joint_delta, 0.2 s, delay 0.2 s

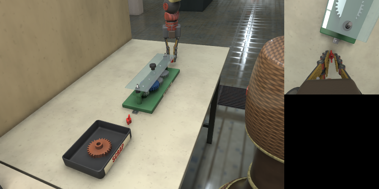R joints 18 44 29 74 0 33 -139, 652 -198 47, 1 0 -100, 86 52 0, 17. Torso joints 351. Base. Camera 83 808 571, 52 -65 -55, -81 -58 -8

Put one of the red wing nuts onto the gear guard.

R488407484551500559518493 B500500500
